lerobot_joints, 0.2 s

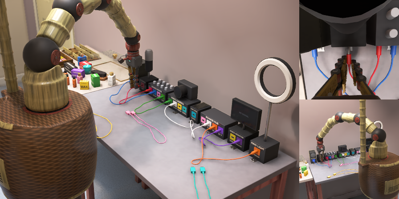R joints -28 54 24 56 -2 43 32, 694 353 854, 4 0 -100, -4 -100 0, 11. Torso joints 328. Base. Camera -467 -1245 1697, 56 71 -43, 78 -62 0
{"j1.pos": -28.5, "j2.pos": 54.1, "j3.pos": 24.3, "j4.pos": 55.7, "j5.pos": -2.0, "j6.pos": 43.3, "j7.pos": 32.4, "grip.pos": 8, "t1.pos": 327.7, "forward.pos": 0.0, "left.pos": 0.0, "turn_left.pos": 0.0}

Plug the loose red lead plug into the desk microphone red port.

{"j1.pos": -28.4, "j2.pos": 54.4, "j3.pos": 24.1, "j4.pos": 55.3, "j5.pos": -2.0, "j6.pos": 43.5, "j7.pos": 32.3, "grip.pos": 0, "t1.pos": 327.7, "forward.pos": -0.1, "left.pos": 0.0, "turn_left.pos": 0.0}
